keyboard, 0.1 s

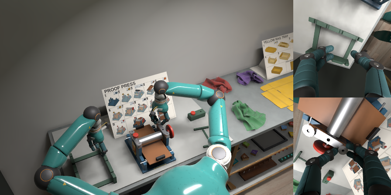R 66 1012 1049, -1 100 1, -88 -1 48, 19, tips 0 -18 145, 12 17 147, -12 18 146. L -232 996 833, 1 100 -1, 70 -1 -71, 42, tips 0 30 146, 12 -29 146, -12 -29 146. Base. Camera 1177, 0 63 78, 100 0 0

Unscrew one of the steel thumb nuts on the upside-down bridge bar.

R> a1 e13 z8 thumb 0 -3 0 index 0 3 0 middle 0 2 0
